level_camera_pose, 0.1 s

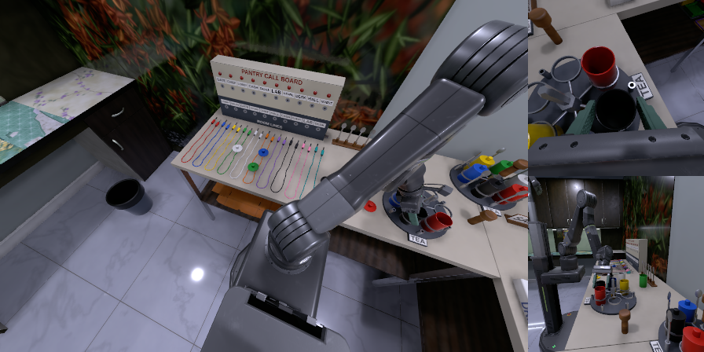R 576 631 258, 51 77 -38, -60 0 -80, 64. Base. Camera 699, 0 82 57, 100 0 0
R644658315551577462440500420064 B500500500

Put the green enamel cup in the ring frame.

R644651315551577462440500420064
